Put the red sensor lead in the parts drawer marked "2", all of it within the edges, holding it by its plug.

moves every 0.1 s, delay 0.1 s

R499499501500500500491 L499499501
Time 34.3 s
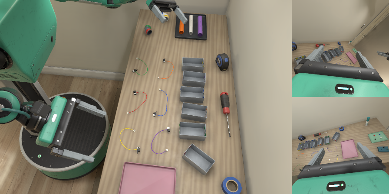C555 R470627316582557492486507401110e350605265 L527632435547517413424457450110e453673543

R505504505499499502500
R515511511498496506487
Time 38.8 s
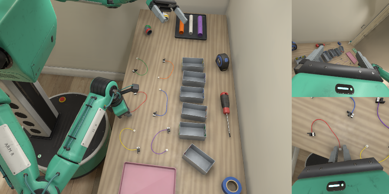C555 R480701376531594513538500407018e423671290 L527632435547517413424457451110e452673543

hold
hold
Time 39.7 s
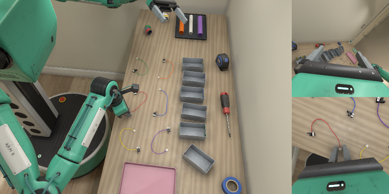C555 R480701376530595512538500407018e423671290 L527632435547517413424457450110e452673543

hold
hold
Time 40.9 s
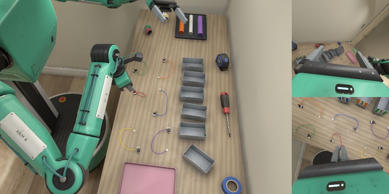C555 R484673390530595512538500407007e446653300 L527632435547517413424457450110e452673543

R505452518e522448512
R504452514e516451512
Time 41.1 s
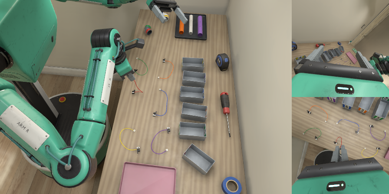C555 R486663395530595512538499407007e453641303 L527632435547517413424457451110e452673543

R502457509e510460509
R500465505e505469504
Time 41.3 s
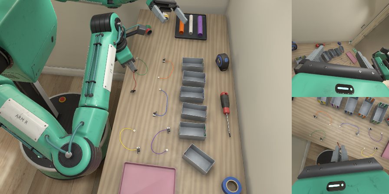C555 R487650399530595512538500407007e457626307 L527632435547517413424457451110e452673543

R499477502e502479503
Re500489501
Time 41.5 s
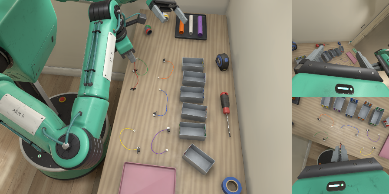C555 R487643400530595512538500408007e458620308 L527632435547517413424457451110e452673543

R499498499
hold
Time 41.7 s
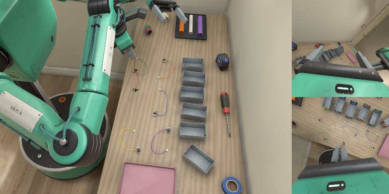C555 R487642400530595512538500408007e458619307 L527632435547517413424457451110e452673543

hold
hold
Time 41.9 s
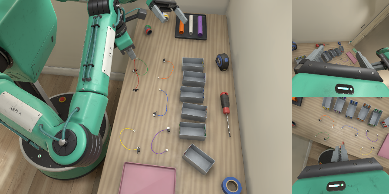C555 R487642400530595512538500408007e458619307 L527632435547517413424457451110e452673543

R502500495500503500500
R507500489500507501500
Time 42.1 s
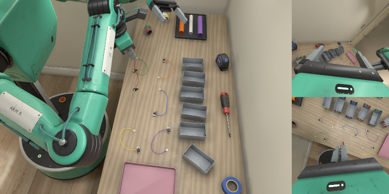C555 R488642400530595512538500407007e458619307 L527632435547517413424457451110e452673543

R511499483501511502500
R515499478501513502500e492494489
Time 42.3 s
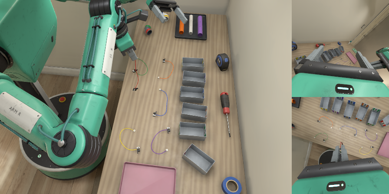C555 R490642397529595510531500405007e457620305 L527632435547517413424457451110e452673543

R519499473500514502500e489487485
R523498468500515502500e488490484
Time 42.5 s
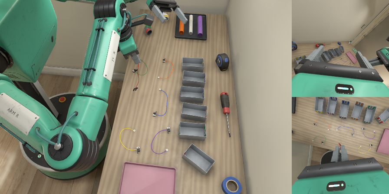C555 R494642392528596508521501402007e454617302 L527632435547517413424457451110e452673543

R527498462500515501500
R531498458500514501500
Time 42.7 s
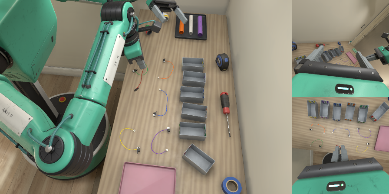C555 R498642386528596505513502401007e453616301 L527632435547517413424457451110e452673543

R532498456500514501500
R532498456500515500500
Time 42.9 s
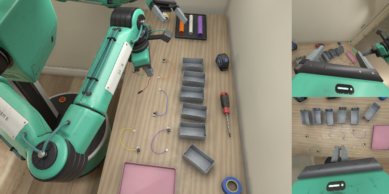C555 R507642375526596502499502400007e449616296 L527632435547517413424457450110e452673543

R532498456499515500500
R532498456499514500500
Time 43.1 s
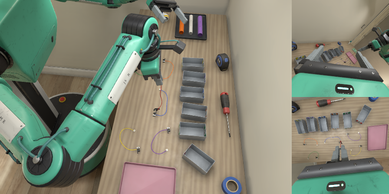C555 R512642368526597500491502400007e449616295 L527632435547517413424457450110e452673543

R531498456499514500500
R531498456499515500500
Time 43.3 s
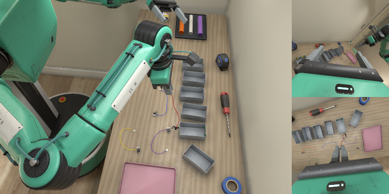C555 R521642356525597496477501403007e447616294 L527632435547517413424457450110e452673543

R532498457499515499500
R531498458499514499500e504495505
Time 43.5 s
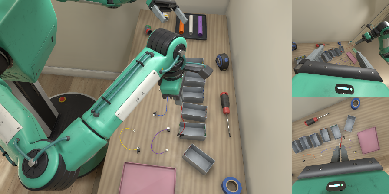C555 R529642346523597492466501406007e448616294 L527632435547517413424457450110e452673543

R528498462499514499500e506494507
R524497467499514498500e507495508
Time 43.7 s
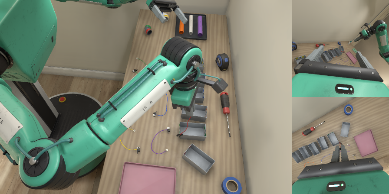C555 R536642337523597489456500410007e448614295 L527632435547517413424457450110e452673543

R520498472499515498500
R516498477499514498500
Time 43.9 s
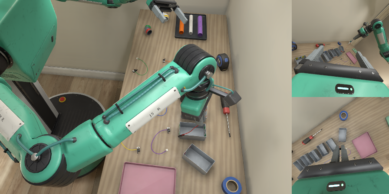C555 R540642331522597487449500414007e449614296 L527632435547517413424457450110e452673543

R512498484499511498500
R508498489499508499500
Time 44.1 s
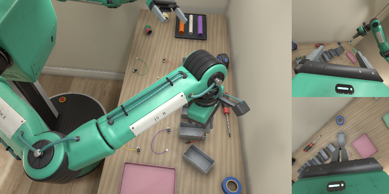C555 R544642325521596484438500421007e451613298 L527632435547517413424457450110e452673543

R504498494
hold
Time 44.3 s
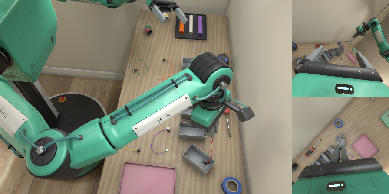C555 R546642323521596482434500425007e452613299 L527632435547517413424457450110e452673543

R499499501500500499500
hold
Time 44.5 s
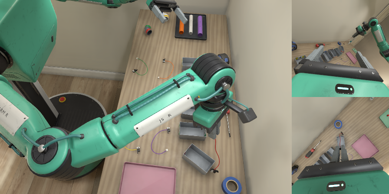C555 R546642323521596482434500425007e451613299 L527632435547517413424457450110e452673543

hold
hold
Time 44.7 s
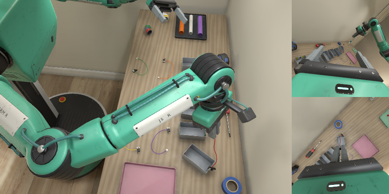C555 R546642323521596482434501425007e451613299 L527632435547517413424457451110e452673543

hold
hold
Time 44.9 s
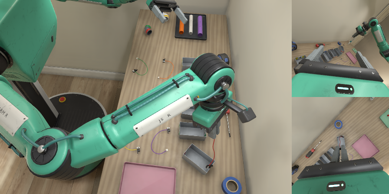C555 R546642323521596482434501425007e451613299 L527632435547517413424457450110e452673543

hold
hold
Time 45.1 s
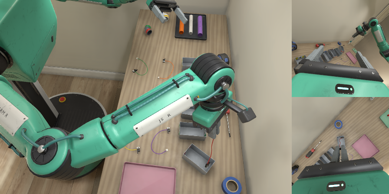C555 R546642323521596482434501425007e451613299 L527632435547517413424457450110e452673543

hold
hold
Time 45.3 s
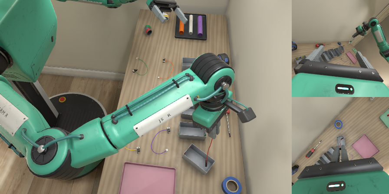C555 R546642323521596482434501425007e451613299 L527632435547517413424457450110e452673543

hold
hold
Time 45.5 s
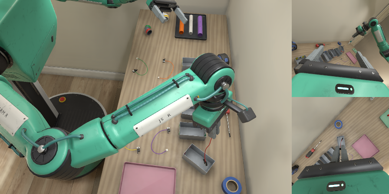C555 R546642323521596482434501425007e451613299 L527632435547517413424457450110e452673543

hold
hold
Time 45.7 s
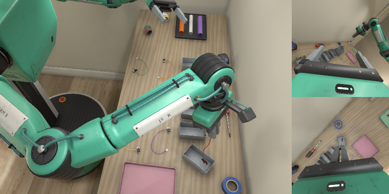C555 R546642323521596482434501425007e451613299 L527632435547517413424457450110e452673543

hold
hold
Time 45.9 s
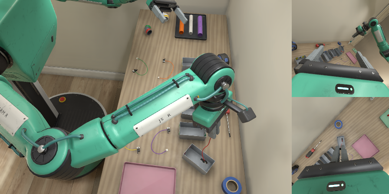C555 R546642323521596482434501425007e451613299 L527632435547517413424457450110e452673543

hold
hold
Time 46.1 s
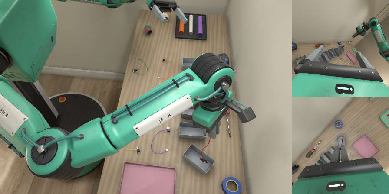C555 R546642323521596482434501425007e451613299 L527632435547517413424457450110e452673543

hold
hold
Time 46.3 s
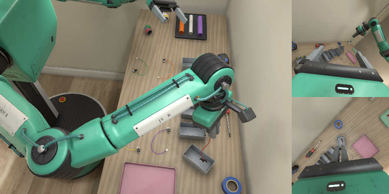C555 R546642323521596482434501425007e451613299 L527632435547517413424457451110e452673543

hold
R500504497500501500500
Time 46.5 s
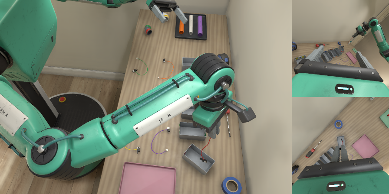C555 R546642323521596482434501425007e451613299 L527632435547517413424457451110e452673543

R503510494500502500500
R505517492
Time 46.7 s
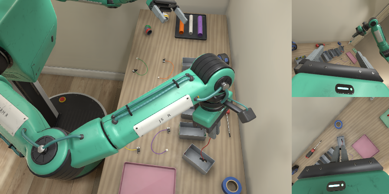C555 R547643322521596482433501425007e452614299 L527632435547517413424457451110e452673543

R505522491
R504526491
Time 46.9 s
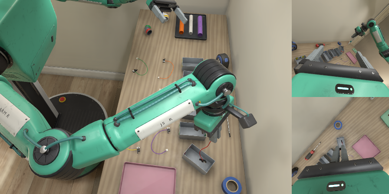C555 R548648320521596482433500426007e452616299 L527632435547517413424457450110e452673543

R503525495
R501521506
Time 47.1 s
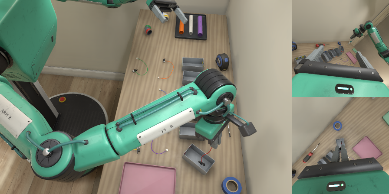C555 R549654318521596482433500426007e452619299 L527632435547517413424457450110e452673543

R498516517
R493518526
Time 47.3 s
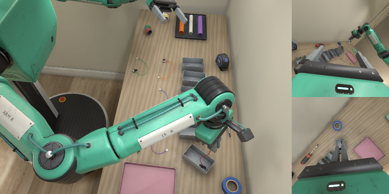C555 R549658320521596482433501426007e452621299 L527632435547517413424457450110e452673543

R489522530e501509502
R488526530
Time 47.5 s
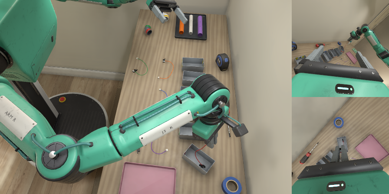C555 R548662327521596482433501426007e452623299 L527632435547517413424457451110e452673543

R488528528
R490529524
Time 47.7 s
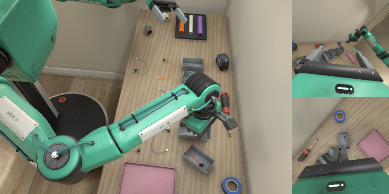C555 R546667332521596481433501426007e452624300 L527632435547517413424457451110e452673543

R492529520
R494527514
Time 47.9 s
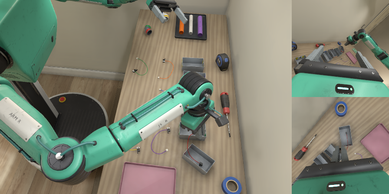C555 R543675338521596482433500426007e453629301 L527632435547517413424457451110e452673543

R498526508
R510521500
